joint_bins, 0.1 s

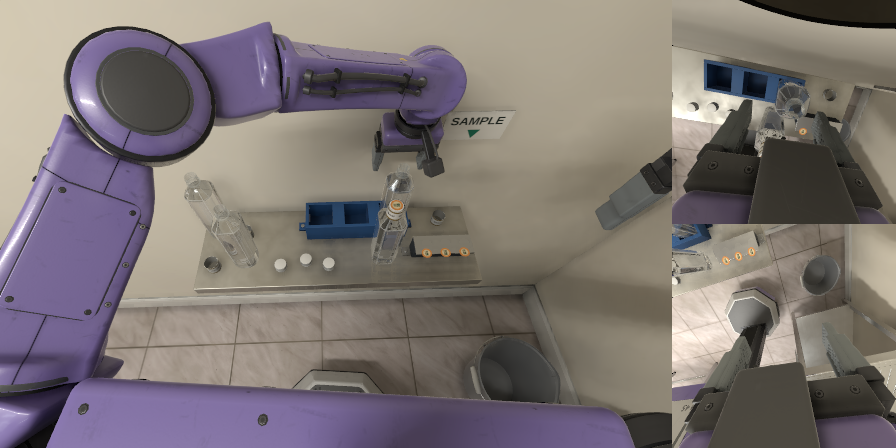R joints 146 89 70 125 7 -164 115, 333 -365 401, 0 0 -100, 0 -100 0, 94. L joints 120 -11 56 66 -36 -78 93, 547 -100 252, 23 3 -97, 10 -99 0, 79. Torso joints 785. Base. Head 3 59. Camera 118 2 705, 52 3 -85, 5 -100 0

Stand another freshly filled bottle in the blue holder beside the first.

128 128 128 128 129 127 129 255 135 141 125 148 123 134 128 213 128 128 128 128 128 128
